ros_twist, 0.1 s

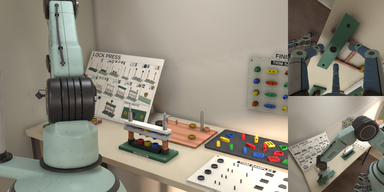R 420 324 53, 0 0 -100, 96 -29 0, 73, tips 0 -44 147, 39 23 146, -38 22 146. Base. Camera -826 -505 610, 89 33 -30, 34 -94 -3

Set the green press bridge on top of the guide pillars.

twist: {linear: {x: 0.002, y: -0.001, z: -0.060}, angular: {x: 0.03, y: -0.08, z: 0.00}}
gripper: {position: 0.073}
thumb: {thumb_x: 0.000, thumb_y: 0.000, thumb_z: 0.000}
index: {index_x: 0.000, index_y: 0.000, index_z: 0.000}
middle: {middle_x: 0.000, middle_y: 0.000, middle_z: 0.000}
cmd_vel: {linear: {x: 0.000, y: 0.000}, angular: {z: 0.00}}
